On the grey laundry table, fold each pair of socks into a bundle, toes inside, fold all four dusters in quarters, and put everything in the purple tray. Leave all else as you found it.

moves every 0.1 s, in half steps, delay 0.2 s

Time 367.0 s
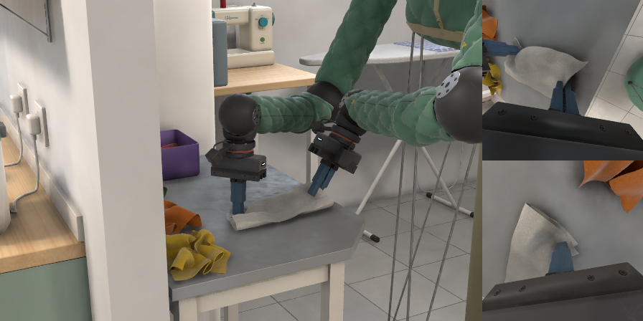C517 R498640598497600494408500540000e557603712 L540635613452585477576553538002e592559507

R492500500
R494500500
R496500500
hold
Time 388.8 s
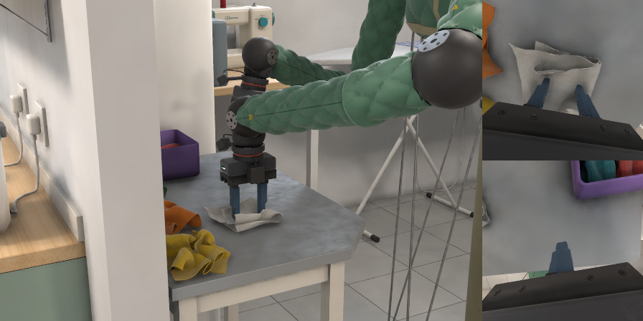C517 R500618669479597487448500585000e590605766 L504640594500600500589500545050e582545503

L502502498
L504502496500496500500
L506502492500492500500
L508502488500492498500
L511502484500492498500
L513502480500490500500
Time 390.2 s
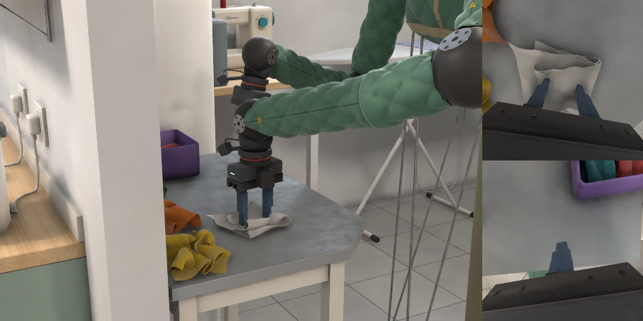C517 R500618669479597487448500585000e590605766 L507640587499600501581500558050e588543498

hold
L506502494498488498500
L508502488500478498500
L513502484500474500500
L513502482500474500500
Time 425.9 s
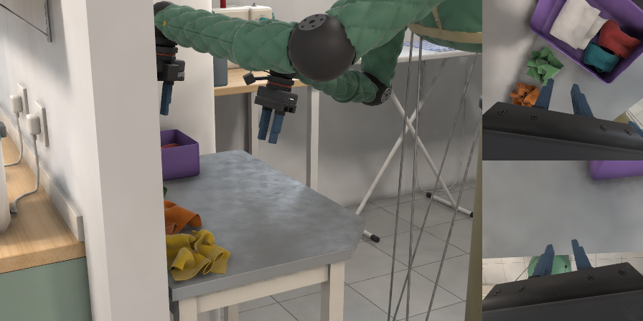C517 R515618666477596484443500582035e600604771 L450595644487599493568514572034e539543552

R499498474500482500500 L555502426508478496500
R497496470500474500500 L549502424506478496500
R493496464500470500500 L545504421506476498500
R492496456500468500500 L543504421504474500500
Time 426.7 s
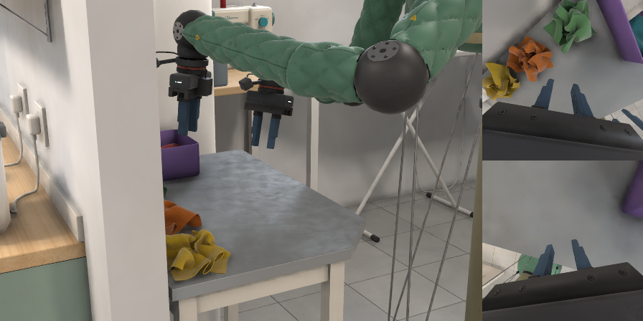C517 R512618652484596478418500558035e585604766 L471598612490599497538506592034e564551523

R482492431500466500500 L545508410502470502500
R482492431500468500500 L545510412502470500500
R480492433500468500500 L543508413502472500500
R480492433498468500500e444494440 L541510415502472500500
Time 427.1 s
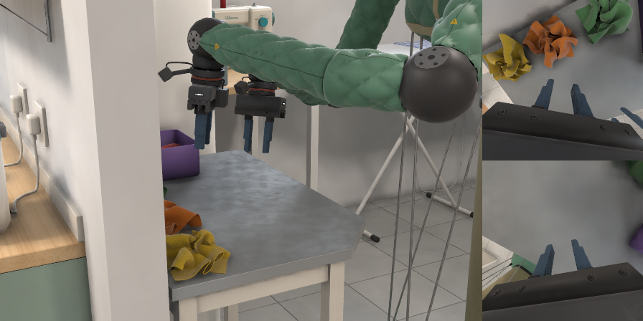C517 R508617637491596475406500534035e572603757 L481600591490599498514504599034e579552510

R478494437498468500500 L541512419502472502500
R482496439500470500500 L537510425502472502500e557492464
R480496441500468500500 L534512429502472500500e553490468
R480496441498468500500 L532512435504472500500
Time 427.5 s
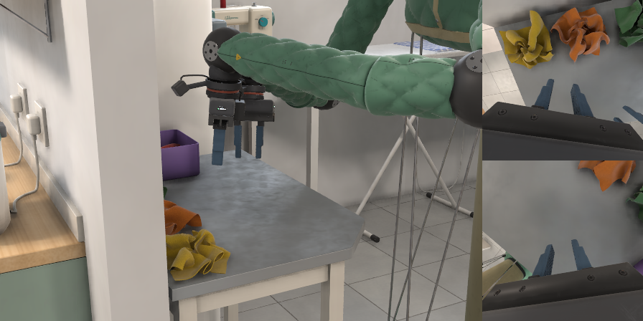C517 R503616622497596473401500511035e560601746 L490603572490599498493502600034e595551500

R476498439498470500500 L530518439504472500500
R474500439500470500500 L522518443504474502500
R472498435500470500500 L518526443504474500500
R472500435498470502500 L514528442506476500500
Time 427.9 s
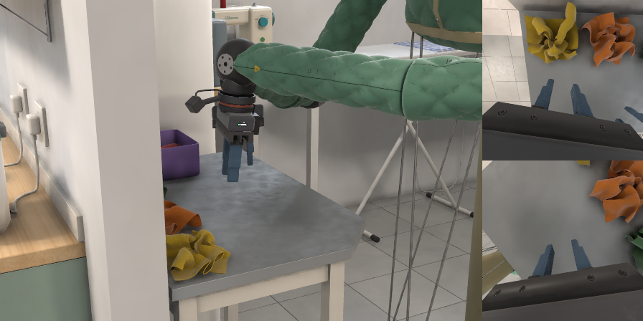C517 R498616608504596473401500488035e549598735 L496607558490599498472499596034e607549493

R472500435498470502500 L512534442506476500500
R472500437500470500500 L508536442506474502500
R474500439500470500500 L504536448504476502500
R474500441498470500500 L504534452504476502500e512504498
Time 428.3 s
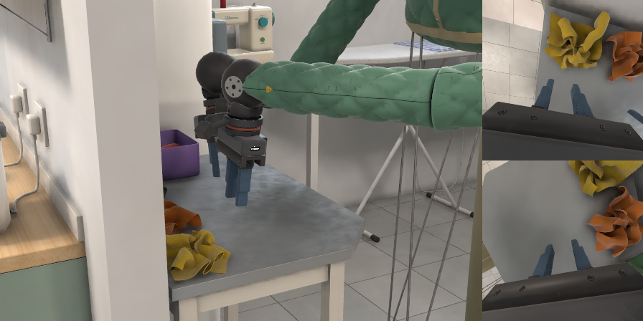C517 R492617594509596475406500466035e539592722 L498614545490599501455495589034e617549490

R476500447498470500500 L501526462506474502500
R480500453500470500500 L503520470506474500500
R483498461500470502500 L503512482504480500500
R487498470498470502500 L502504492
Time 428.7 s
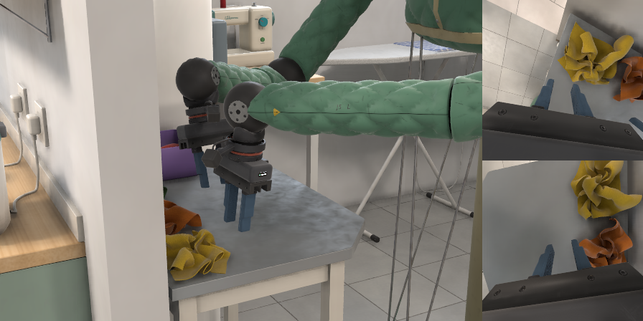C517 R486618581515596477416501445035e530586709 L499621535488599503439490579034e622550488

R491498482498476500500
hold
R502496500
R504498502500500500500
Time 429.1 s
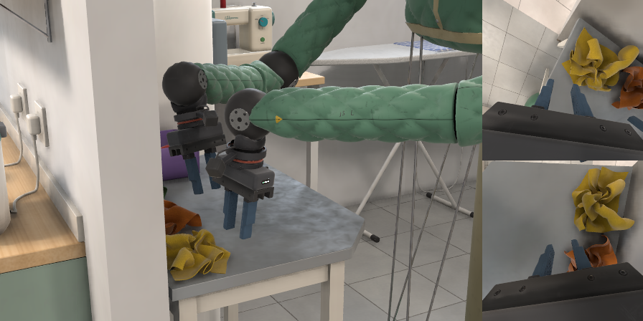C517 R483618575519596480428500430035e525580701 L499623533488599503434490575034e623550489

hold
hold
R500496502
R500496504 L500496506
R500496506
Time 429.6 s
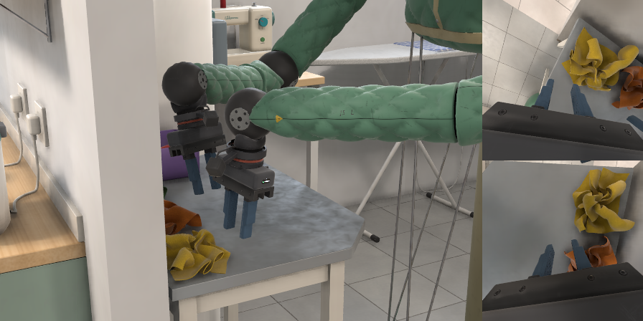C517 R484618575519596481428500430035e525580701 L499623533488599503434490575034e624550488

hold
hold
hold
L502508504498502498500
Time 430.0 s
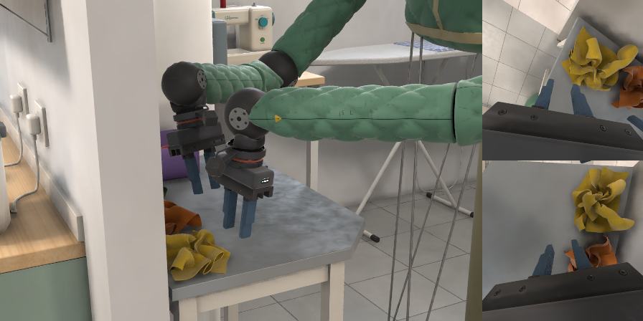C517 R483618575519596480428500430035e524580701 L499623534488599503434490575034e623551489

L502520504498504496500
L500528506498504494500
L500532506498504494500
L502534508496506494500
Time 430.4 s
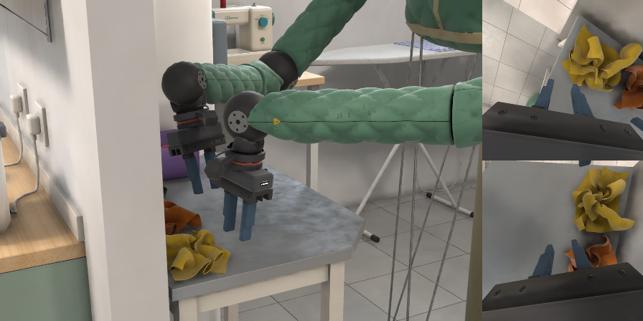C517 R483618575519596481428500430035e524580701 L499625534490599503435491576034e622552489

L502534506496506494500
L502526504498504494500
L500520504498504494500
L496514500498504496500
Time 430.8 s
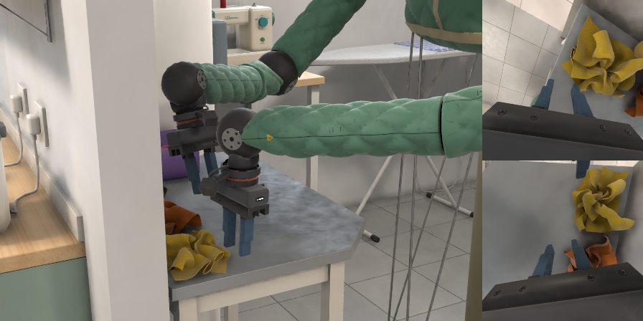C517 R483618575519596480428500430035e524580701 L498633535495600501438495578034e619555492

L490508496498502498500
L484504491498502498500
L480502489
L480502489500502498500
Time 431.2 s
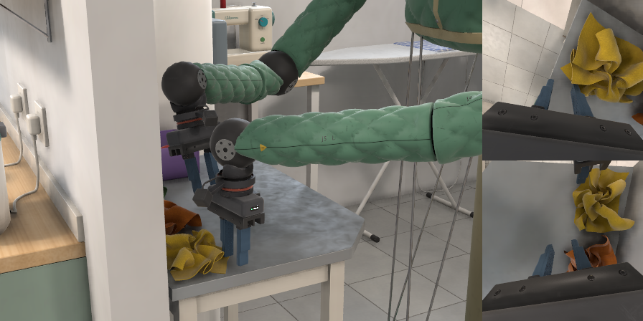C517 R483618575519596481428500430035e524580701 L497637534498600501440498580034e616556494

L484502493
L490504496498500498500
L496508500
L500508502500500500500
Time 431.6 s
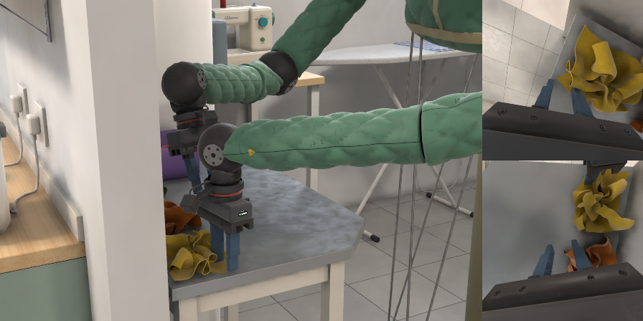C517 R483618575519596481428500430035e525580701 L493639532499600501441499581034e612557496

L500506502
hold
hold
L502502502500500500493
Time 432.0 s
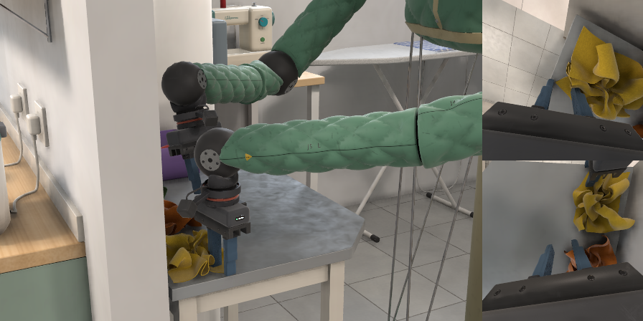C517 R483618575519596480428500430035e525580701 L492640531500600501441500581034e611558497

hold
hold
L502500502498500500500
hold
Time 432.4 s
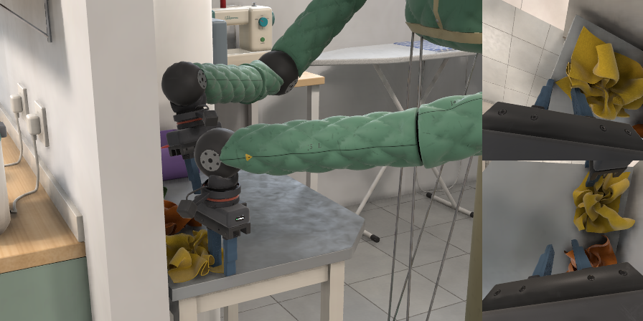C517 R483618575519596480428500430035e525580701 L492640531500600501441499581031e611558497

hold
hold
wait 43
L502500500500500500490
L502500500500500500490
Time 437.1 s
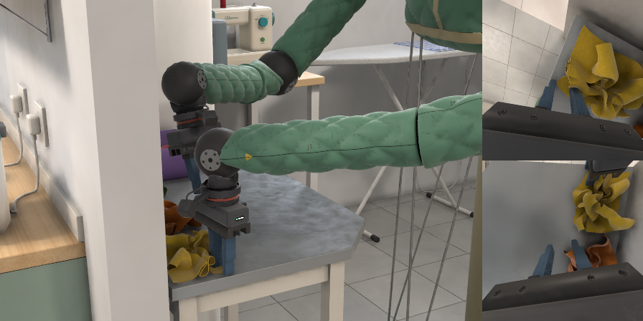C517 R483618575519596480428500430035e524580701 L492640531500600501441499581028e611558497

L502500502498500500490
hold
L502502502500500500503
hold
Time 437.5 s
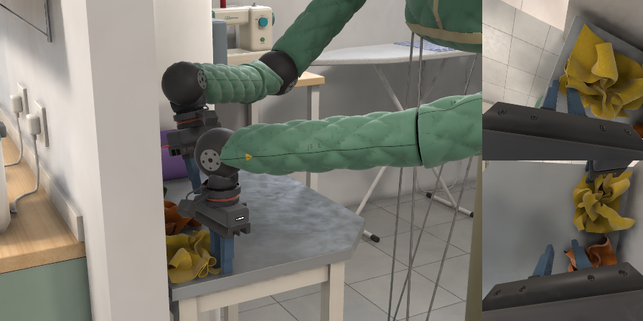C517 R483618575519596480428500430035e524580701 L492640531499600500441499581017e612558497

L504500502498500498494
L502500502498500498490
L502502502500500500490
hold
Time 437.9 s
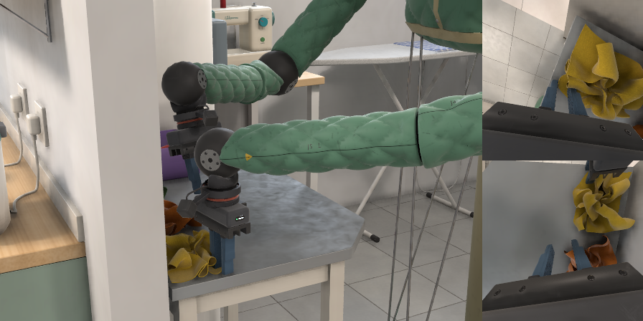C517 R483618575519596481428500430035e524580701 L492640531500600500441500581020e611558497

L504502502500500500503
hold
L502502502498500500493
L502500502498500500493
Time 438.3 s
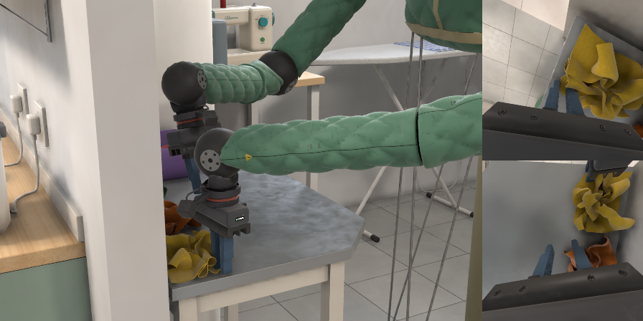C517 R483618575519596480428500430035e524580701 L492640531500600501441499581014e611558497

L502500504500500500493
hold
L504502502500500500504
hold
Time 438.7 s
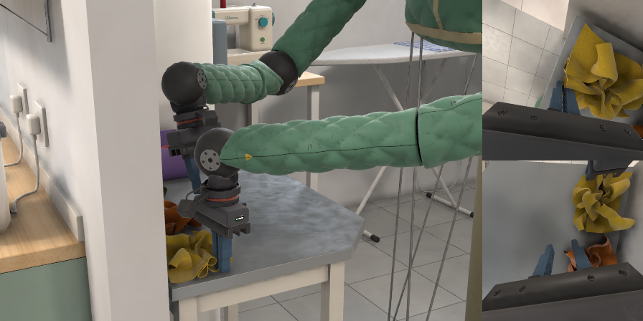C517 R483618575519596480428500430035e524580701 L492640531500600501441499581004e611558497

L502502502498500500495
hold
hold
hold
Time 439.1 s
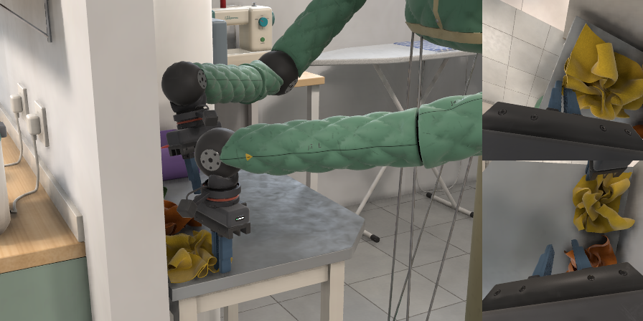C517 R483618575519596480428500430035e524580701 L492640531499600500441500581003e612558497

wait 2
L504500502504500504500
L504498502512500512500e516500495
L506494500517500519500
L508490500521498521500
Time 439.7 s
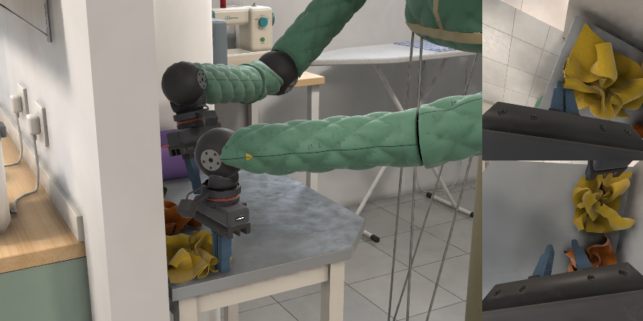C517 R483618575519596480428500430035e524580701 L492640531498600501441498581002e612558497

L510484500521498521500
L508484500519500521500
L506484500521500521500
L506488502521498521500
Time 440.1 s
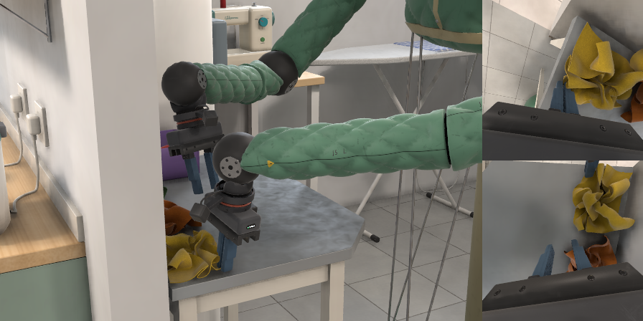C517 R483618575519596481428500430035e524580701 L493639531485598515442479578002e622557493

L504490500515498517500
hold
L502496502502500502500
hold
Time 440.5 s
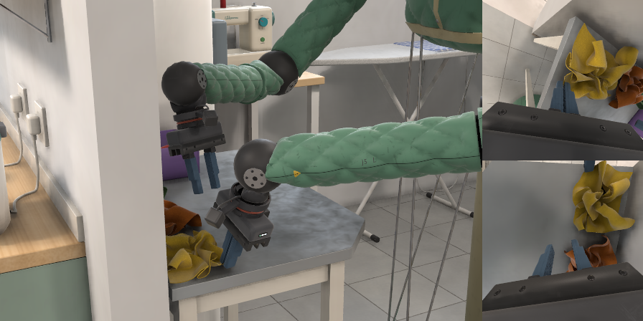C517 R483618576519596480428500430035e525580701 L494637531471592528445460574002e631556491

hold
R502504494502490504500
R501512484506480508500
R499516476508476510500
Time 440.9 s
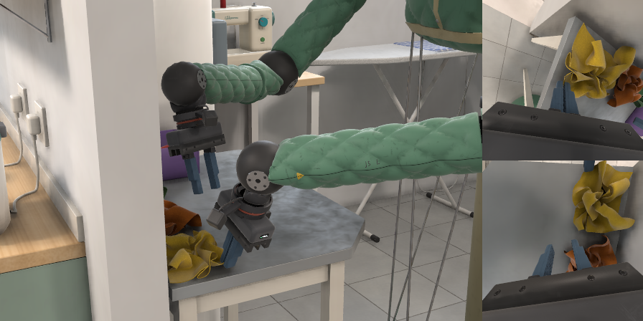C517 R483618575519596480428500430035e524580701 L494637531470591529446459573002e632557491

R497520476508478510497
R497524474506476510497
R497522474506476510500
R499522482506478510500
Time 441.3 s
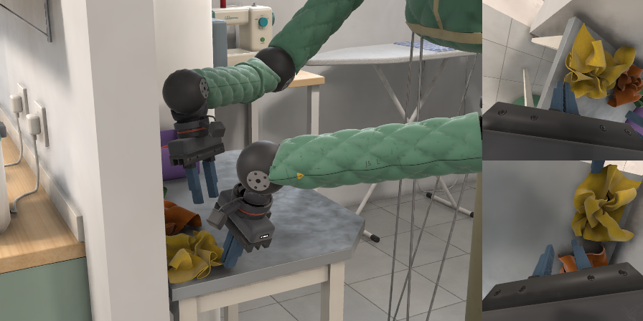C517 R483623571516598488440500420035e522576695 L494637530471591529446459573002e632556491

R499522484506478510500
R500522490504486508500
R500522494502492506500
R500524496502494504500
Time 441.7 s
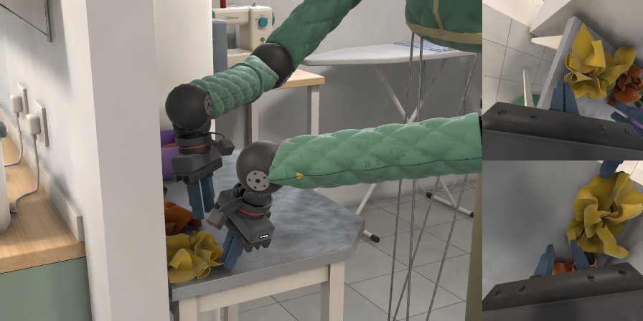C517 R482628566511599494453500412032e520573688 L494637531471591529446459573002e632556491

R500520498502496504500
R504520500
R504518504
R504516506
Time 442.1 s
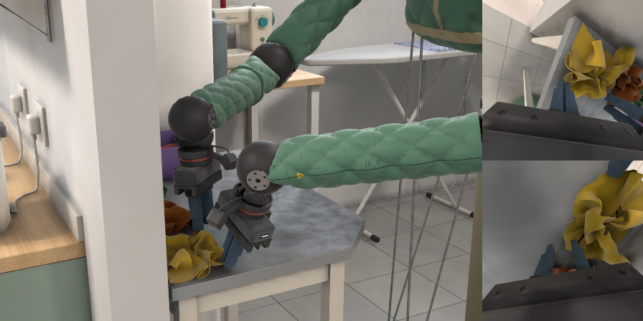C517 R482633564507600497459500409032e521572685 L494637531471591529446459573002e632556491

R504514508
R504512508
R504508508
R504506506
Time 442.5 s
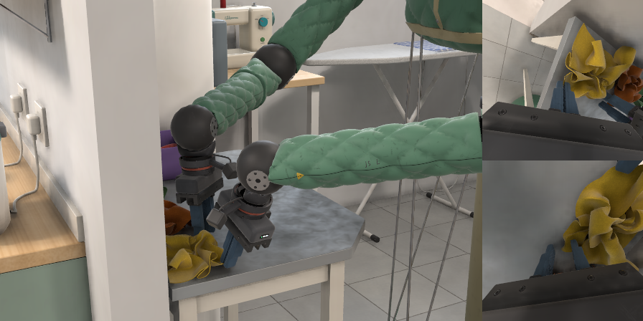C517 R482638564507600497460500408032e522574686 L494637531471591529446459573002e632556491

R504506506
hold
hold
hold
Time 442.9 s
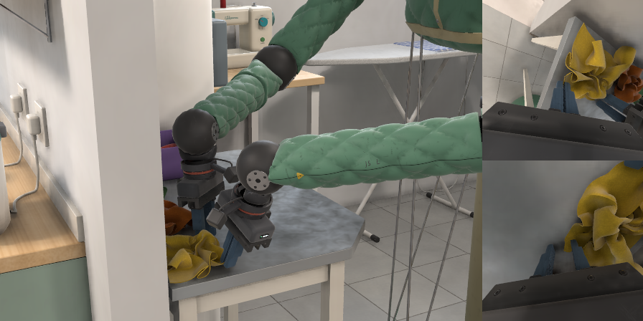C517 R483640566506600497460500408032e522574687 L494637531471591529446459573002e632556491

R502502504502500500493
hold
hold
hold
R502502504500500500494
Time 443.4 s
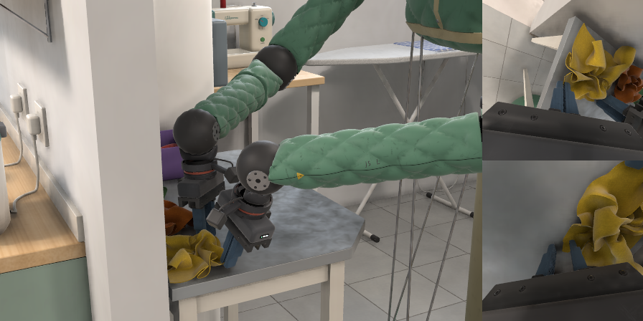C517 R483640566506600497460500408026e522574687 L494637531471591529446459573002e632557491

hold
hold
hold
R502502502500500498493
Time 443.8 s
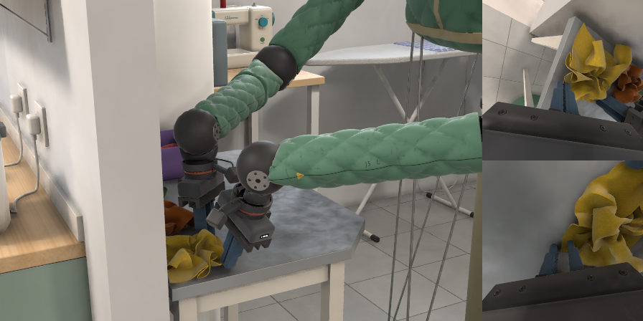C517 R483640566506600497460499408020e522574687 L494637531471591529446459573002e632557491

hold
hold
hold
R500502502502500500494
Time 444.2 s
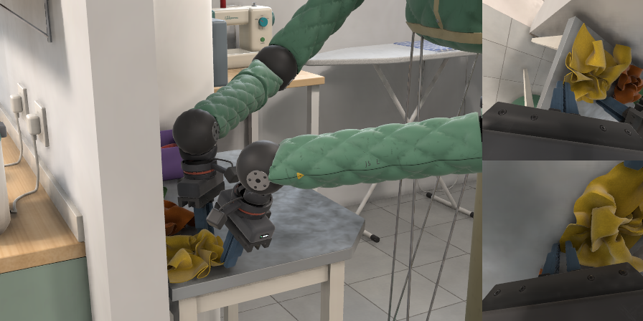C517 R483640565506600497460500408013e522574687 L494637531471591529446459573002e631557491

hold
R502502504500500500504
hold
R502502504500500500495
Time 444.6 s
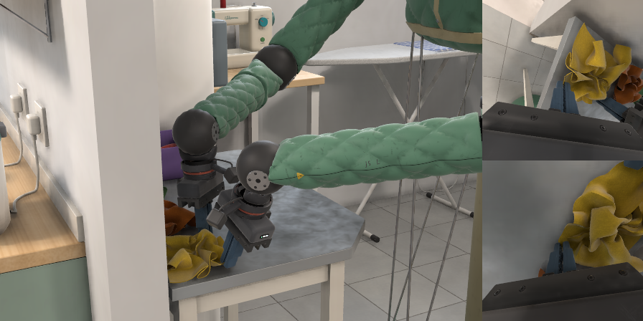C517 R483640565506600497460500408004e522574686 L494637531471591529446459573002e632557491

hold
hold
hold
hold
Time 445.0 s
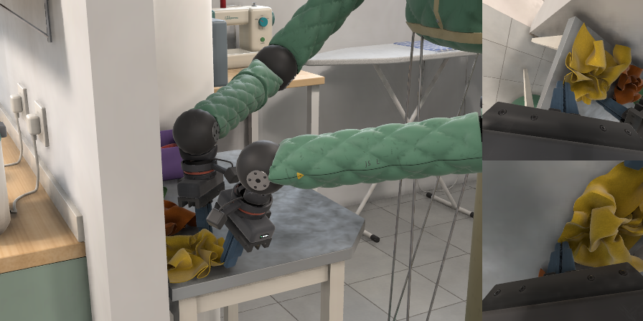C517 R483640565506600497460500408002e522574686 L494637531471591529446459573002e631557491

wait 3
R504492506498504498500 L504490504500494500500
R506482510496508498500 L510482506500486498500
R508472514494510498500 L514474508500484498500
R509466516492508498500 L516472511500484498500
R509464516492508498500 L518470513498484496500
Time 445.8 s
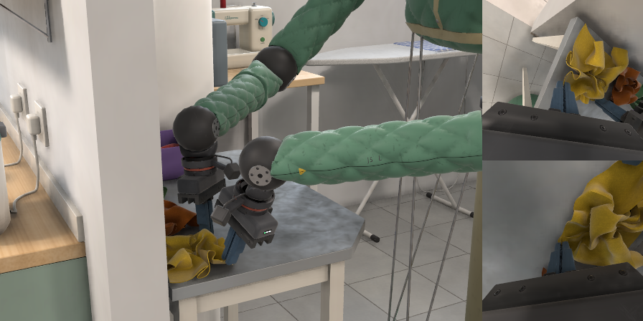C517 R483638566507600495456499410002e523575688 L495635531470591527441460570002e633556490

R509462516494510498500 L518470511500484496500
R507462516494510498500 L516468509500484496500
R507462516494508498500 L516468509500482496500
R507462516492510500500 L514466510500478498500
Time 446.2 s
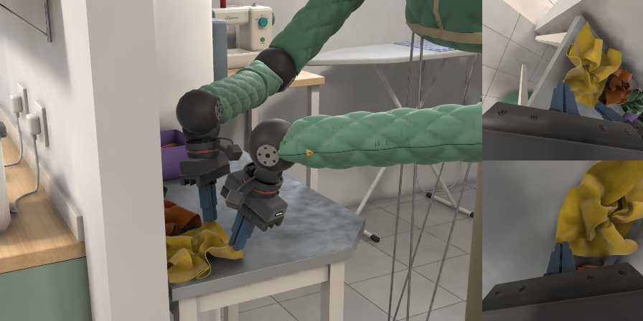C517 R485631570508599490450495413002e523577695 L499629533469592523432461562002e636554489

R507462520492512502500 L514466512502476498500
R507462522492514502500 L518464513504476496500e502494496
R507460522490514502500 L520462511504474496500
R505462522490512502500 L518462511504476498500
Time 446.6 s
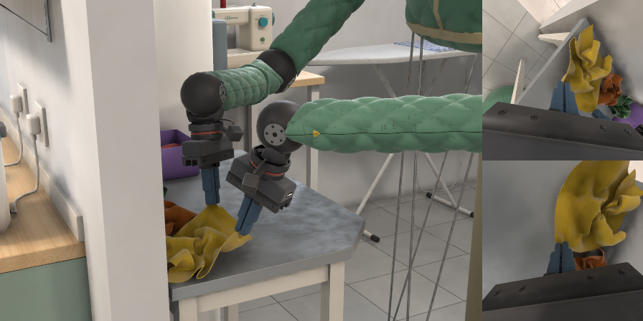C517 R486623573506598483444490418002e523579701 L501622535468593519422463550002e639553488

R505460522490512502500 L518462515504474498500
R505460524492514500500 L516462513502474496500
R505460524492514500500 L514462510502474496500
R501460520490512502500 L512460510504476496500
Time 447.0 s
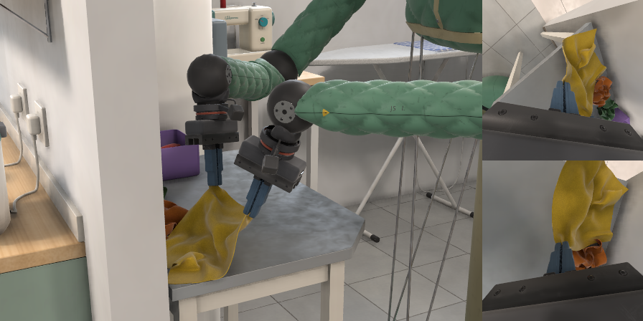C517 R487615578503597476436484425002e524581709 L505615537466593515413463533002e642551486

R501460520490512502500e510510514 L512460510504476496500
R501462518492514502500 L510462508504474496500
R499462516492514502500 L508464506504474498500
R498462512492512502500 L504464506502478498500
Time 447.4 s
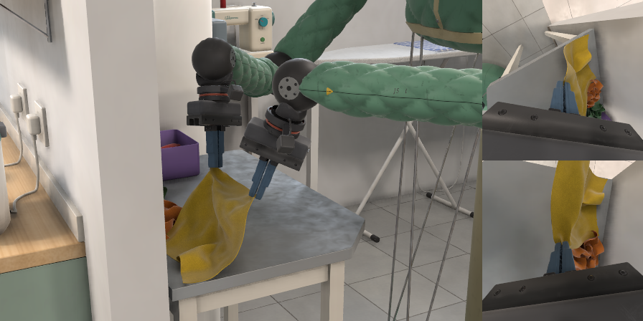C517 R488607582500595469429478433002e526583715 L507607539466594511408465515002e643550486

R498462512494510504500 L502462504502480500500
R496460512496508504500 L500458506502480500500
R496460512496508504500 L502460506502480500500
R498458510494508502500 L500458506502482500500e486498500
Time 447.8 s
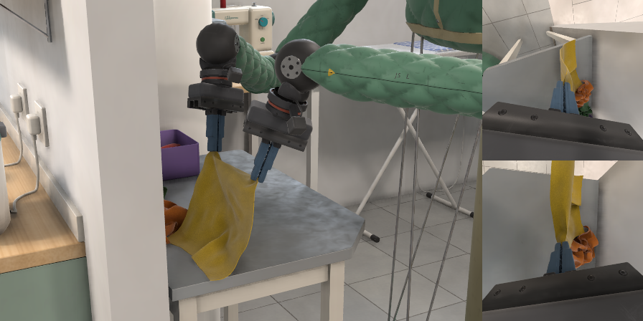C517 R487599584495594465424474440002e527584718 L508599539465593508406465498002e643550486

R498460510494508502500 L500460504502482500500
R496460510494508504500 L500460504502480500500
R496462510496510504500 L502460506502480502500
R498462510496510504500 L502462504502480502500
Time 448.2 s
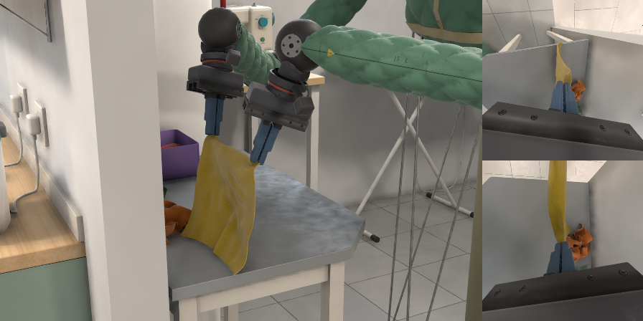C517 R486592585492592462422471445002e527583720 L508592540465593505407466487002e642549485

R498464508496508504500 L502464504502480500500
R498468510494508504500 L500466504502480500500
R498472510494510504500 L500472504500482500500
R498478508496510504500 L502478504500482500500
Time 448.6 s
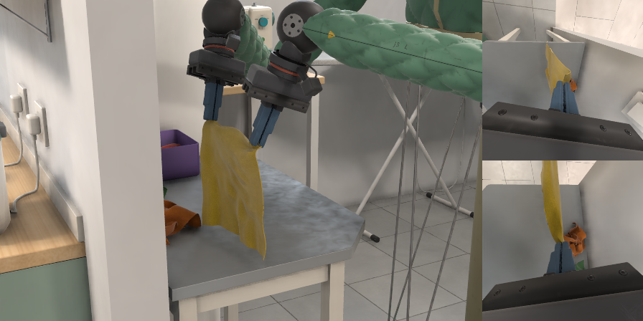C517 R485584587487590459419466452002e526583721 L508584541463593502411465471002e641550485

R498482506496508504500 L502480502502482500500
R500490506 L502488502500488500500
R500494506
hold
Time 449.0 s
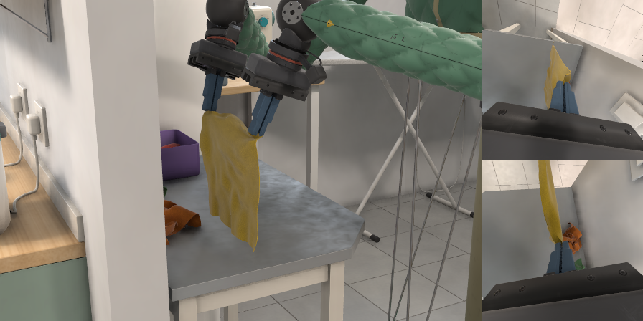C517 R484580587482588456417462458002e527584722 L507580541463593499416466459002e639551486

hold
hold
hold
hold
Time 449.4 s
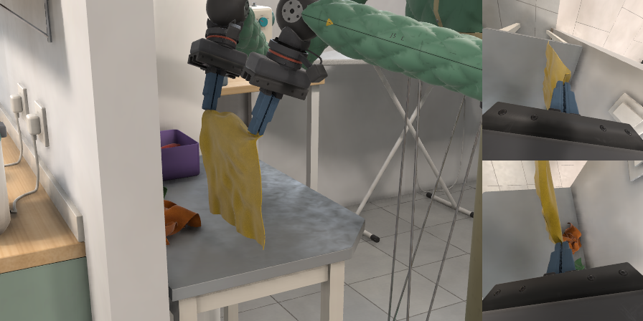C517 R484579587482588456417462458002e527584722 L507579541463593498416465458002e638551487

hold
hold
hold
hold
